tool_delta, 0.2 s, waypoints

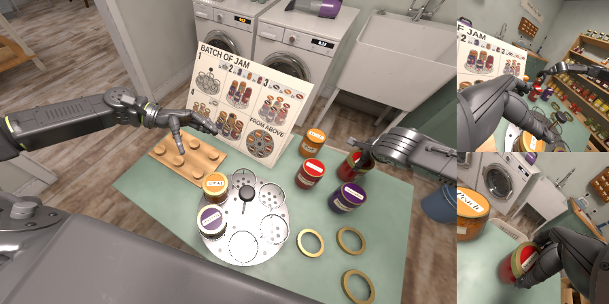R 405 501 322, 0 100 1, 60 -1 80, 66, tips 12 -3 105, 18 75 106, 4 76 106, -11 72 102, -23 74 92. L -71 369 293, 62 34 -71, -76 1 -65, 81, tips 13 11 103, 18 -85 105, 3 -89 106, -11 -90 103, -23 -85 87. Base. Camera 600, 0 82 57, 100 0 0

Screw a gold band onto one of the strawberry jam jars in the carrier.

R500500502500500501485t500542496i499478498m500484498r501491500l500500500 L500500500t500500500i500496499m500500500r500500500l499497498 B500500500
